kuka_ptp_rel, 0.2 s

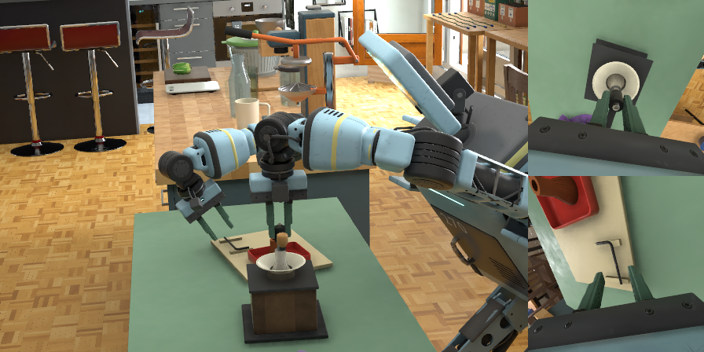R joints 140 25 -130 37 129 -111 97, 599 -362 848, -50 2 -87, 87 -2 -50, 40. L joints 155 7 -109 56 122 -95 119, 615 61 989, 0 -1 -100, -96 29 0, 22. Torso joints 262. Base. Camera 1257 1610 1626, -35 -89 -30, -92 38 -4

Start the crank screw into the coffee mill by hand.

L: PTP_REL {A1 -0.39, A2 0.31, A3 -0.04, A4 0.81, A5 -0.31, A6 0.62, A7 0.37}
L: GRIP(0.0)
